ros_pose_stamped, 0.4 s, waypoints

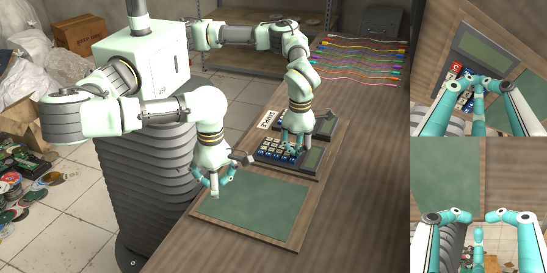R 426 -307 119, 0 0 -100, -51 -86 0, 26, tips 0 -21 132, 19 11 132, -18 10 133. L 541 -9 58, -1 0 -100, 88 -47 0, 0, tips 0 7 146, 6 -2 146, -4 -2 146. Base. Camera 769 -891 744, -43 70 -57, 88 48 -8
right_pose: {position: {x: 0.4261, y: -0.3072, z: 0.1186}, orientation: {x: -0.965, y: 0.263, z: 0.000, w: 0.001}}
right_gripper: {position: 0.0263}
right_thumb: {thumb_x: 0.0000, thumb_y: -0.0214, thumb_z: 0.1325}
right_index: {index_x: 0.0185, index_y: 0.0107, index_z: 0.1324}
right_middle: {middle_x: -0.0180, middle_y: 0.0102, middle_z: 0.1326}
left_pose: {position: {x: 0.5410, y: -0.0089, z: 0.0579}, orientation: {x: -0.859, y: -0.512, z: 0.002, w: 0.001}}
left_gripper: {position: 0.0000}
left_thumb: {thumb_x: 0.0000, thumb_y: 0.0069, thumb_z: 0.1459}
left_index: {index_x: 0.0056, index_y: -0.0016, index_z: 0.1462}
left_middle: {middle_x: -0.0044, middle_y: -0.0023, middle_z: 0.1464}
base: {forward: 0.0000, left: 0.0000, turn_left: 0.000}

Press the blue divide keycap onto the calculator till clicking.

right_pose: {position: {x: 0.4236, y: -0.3071, z: 0.1201}, orientation: {x: -0.965, y: 0.263, z: -0.001, w: 0.002}}
right_gripper: {position: 0.0267}
right_thumb: {thumb_x: 0.0000, thumb_y: -0.0215, thumb_z: 0.1324}
right_index: {index_x: 0.0186, index_y: 0.0108, index_z: 0.1323}
right_middle: {middle_x: -0.0181, middle_y: 0.0103, middle_z: 0.1326}
left_pose: {position: {x: 0.5391, y: -0.0338, z: 0.0568}, orientation: {x: -0.859, y: -0.513, z: 0.001, w: 0.000}}
left_gripper: {position: 0.0331}
left_thumb: {thumb_x: 0.0000, thumb_y: -0.0163, thumb_z: 0.1308}
left_index: {index_x: -0.0243, index_y: 0.0142, index_z: 0.1210}
left_middle: {middle_x: 0.0257, middle_y: 0.0150, middle_z: 0.1201}
base: {forward: 0.0001, left: -0.0001, turn_left: 0.000}
